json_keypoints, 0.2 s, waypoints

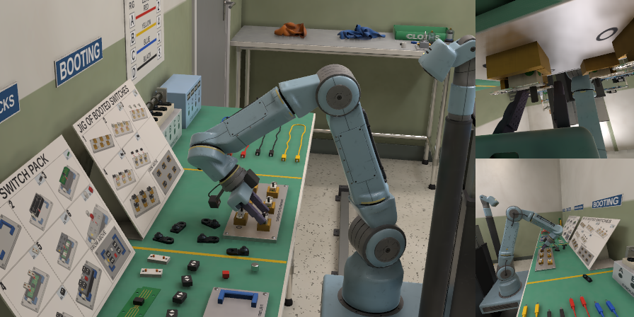R 338 85 42, -71 0 -71, -3 -100 3, 43. Base. Camera 195 1543 730, 13 -92 -36, -99 -15 2
{"arm": {"points": [422.5, 85.8, 127.1, 338.8, 116.8, 41.0, 336.9, 54.2, 43.1]}, "base": [0.0, 0.0, 0.000]}

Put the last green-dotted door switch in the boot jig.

{"arm": {"points": [422.4, 85.9, 127.2, 339.0, 123.0, 40.7, 336.7, 48.1, 43.4]}}
